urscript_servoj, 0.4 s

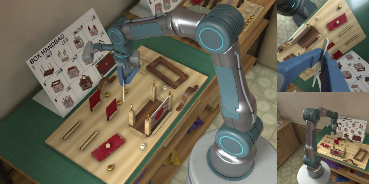R joints -10 14 109 1 57 57, 497 87 262, 0 1 -100, 74 67 1, 3. Torso joints 176. Camera -260 774 1404, 45 -46 -76, -71 -70 0
servoj([-0.1781, 0.2451, 1.9072, 0.0141, 0.9862, 1.0011])
rq_move(247)
set_torso([0.176])

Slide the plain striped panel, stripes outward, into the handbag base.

servoj([-0.0868, 0.1976, 2.0512, 0.0032, 0.8932, 1.4302])
rq_move(255)
